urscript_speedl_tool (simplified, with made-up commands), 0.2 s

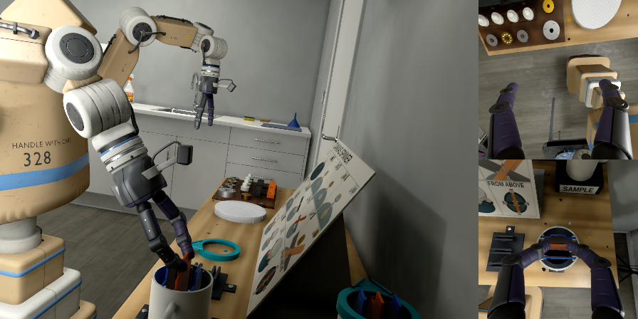R -48 239 514, 59 80 -8, -12 0 -99, 23, tips 0 -20 145, 0 19 146. L -96 122 1240, 0 100 0, -20 0 -98, 126, tips 0 75 146, 0 -74 147. Base. Camera 1175, 2 18 98, 99 -13 0

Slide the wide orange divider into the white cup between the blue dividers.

right: speedl(in_tool([-0.032, 0.000, 0.045, 0.00, 0.00, 0.00]), a=5)
right: rq_move(240)
right: set_thumb([0.000, 0.000, 0.000])
right: set_index([0.000, 0.000, 0.000])
left: speedl(in_tool([0.000, 0.000, 0.000, 0.00, 0.00, 0.00]), a=5)
left: rq_move(0)
left: set_thumb([0.000, 0.000, 0.000])
left: set_index([0.000, 0.000, 0.000])
set_base([0.000, 0.000, 0.00])
